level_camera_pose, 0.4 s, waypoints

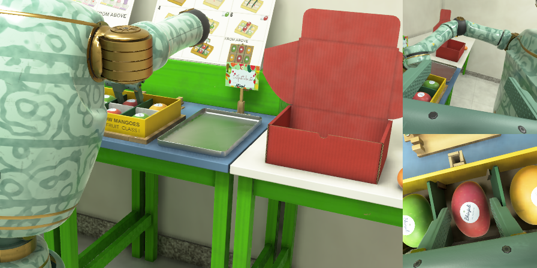R -197 502 1673, 17 90 41, 92 1 -40, 59. L -493 217 1484, 96 7 -27, -27 0 -96, 110. Base. Camera 1334, 1 34 94, 100 -4 0
R451626668517590541592501460059 L377554621596507473473500404110 B500500500

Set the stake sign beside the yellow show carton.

R461613671517589541592500462053
